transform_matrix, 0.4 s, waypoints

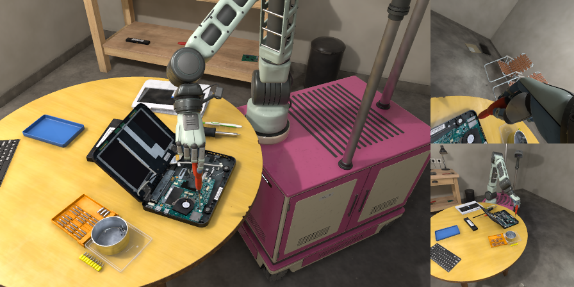R 701 300 943, 6 9 -99, 27 96 11, 5, tips 14 33 104, 16 62 108, 5 39 54, -8 32 49, -18 32 45. Camera 917 862 1523, -32 -68 -66, -91 42 0
matrix: -0.961 0.269 0.058 0.701 0.273 0.957 0.094 0.300 -0.031 0.106 -0.994 0.943; gripper: 0.005; thumb: 0.014 0.033 0.104; index: 0.016 0.062 0.108; middle: 0.005 0.039 0.054; ring: -0.008 0.032 0.049; little: -0.018 0.032 0.045

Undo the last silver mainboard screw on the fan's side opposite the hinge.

matrix: -0.985 -0.174 0.010 0.704 -0.172 0.979 0.113 0.302 -0.029 0.110 -0.994 0.941; gripper: 0.000; thumb: 0.015 0.045 0.099; index: 0.016 0.050 0.106; middle: 0.005 0.040 0.054; ring: -0.008 0.032 0.050; little: -0.017 0.032 0.045
